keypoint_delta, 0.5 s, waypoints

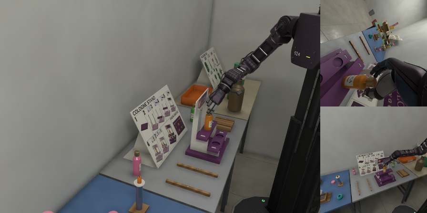R 283 597 1265, -38 91 18, -44 0 -90, 34, tips 12 16 104, 20 63 106, 5 62 105, -9 34 51, -18 33 46. Base. Camera 816, 2 42 91, 100 -4 0

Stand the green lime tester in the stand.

R515457507507500506497499497t500496500i500504500m500504501r500500504l500500502 B500500500
